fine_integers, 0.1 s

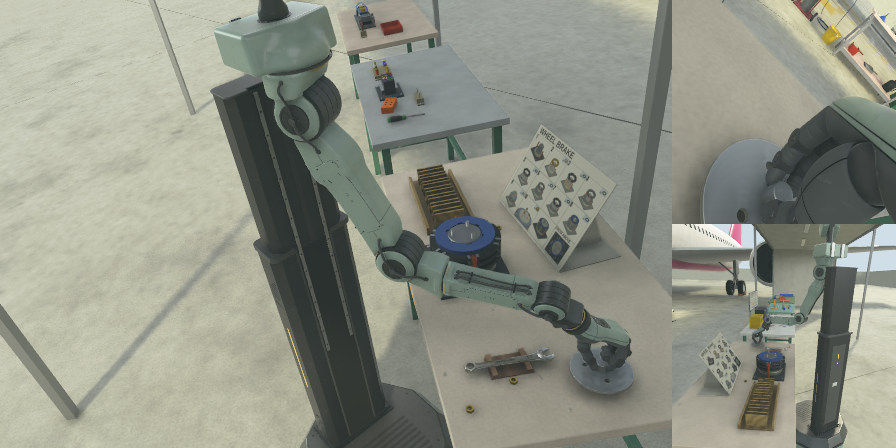R 583 347 56, 11 -6 -99, 51 86 0, 14, tips 20 40 148, 32 73 150, 8 73 150, -13 50 69. Base. Camera 1033 -504 1156, -73 39 -56, 57 80 -19
58320,34664,5614,7922,29179,-458,1351,2038,4004,14810,3167,7251,15032,816,7280,14987,-1328,4996,6917,0,0,0

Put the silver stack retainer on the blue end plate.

54728,35341,10037,7189,29360,-418,0,2339,7090,13551,2814,5486,14350,741,5706,14217,-1328,5144,6774,-17,0,6
